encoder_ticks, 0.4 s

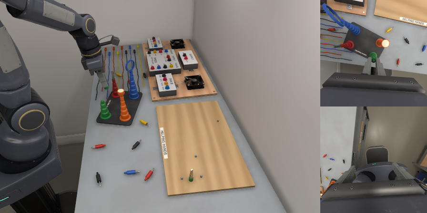R joints -61 23 -9 87 -9 87 55, 304 54 324, 0 0 -100, 0 -100 0, 110. L joints 107 -17 -15 124 16 51 -55, -51 462 173, 4 14 -99, 97 -25 0, 12. Torso joints 533. Base. Camera 711 337 671, -70 32 -64, 44 90 -3
1349,2307,1948,3038,1950,3035,2669,110,3271,1849,1879,3463,2228,2626,1421,12,533,0,0,2048

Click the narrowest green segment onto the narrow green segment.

1350,2307,1948,3040,1950,3034,2668,110,3260,1871,1829,3540,2257,2542,1343,0,533,0,0,2048
